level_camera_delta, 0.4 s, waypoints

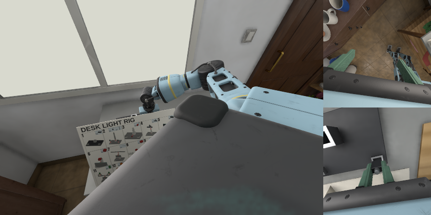R -71 567 475, 0 100 0, 97 0 26, 23. L -559 225 -229, 0 100 0, 66 0 75, 110. Base. Head -49 43. Camera 1440, 0 68 73, 100 0 0

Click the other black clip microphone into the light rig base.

R502513500501499501477 L500500500 B500500500 E500500
